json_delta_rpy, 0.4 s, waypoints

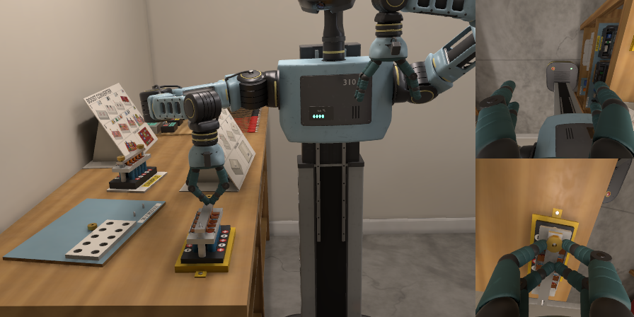R 418 -326 973, 0 0 -100, -21 98 0, 18, tips 19 -17 131, 19 17 131, -19 6 127, -19 -7 127. L 308 101 1187, 0 0 -100, 0 -100 0, 112, tips 19 66 131, 19 -66 131, -19 -66 131, -19 66 131. Base. Camera 1532 -133 1390, -96 -10 -28, -9 99 -5

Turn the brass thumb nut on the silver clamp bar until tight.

{"right": {"position": {"x": -2.4, "y": -15.0, "z": 0.1}, "rotation": {"roll": 0.1, "pitch": 0.0, "yaw": -47.7}, "grip": 0.04, "thumb": {"thumb_x": -0.2, "thumb_y": 5.4, "thumb_z": -2.0}, "index": {"index_x": -1.0, "index_y": -8.3, "index_z": -2.5}, "middle": {"middle_x": 0.0, "middle_y": 3.9, "middle_z": 1.6}, "ring": {"ring_x": 0.0, "ring_y": -3.9, "ring_z": 1.6}}, "left": {"position": {"x": 0.3, "y": 0.1, "z": -0.1}, "rotation": {"roll": 0.0, "pitch": -0.1, "yaw": 0.0}}, "base": {"forward": 0.5, "left": 0.1, "turn_left": 0.0}}
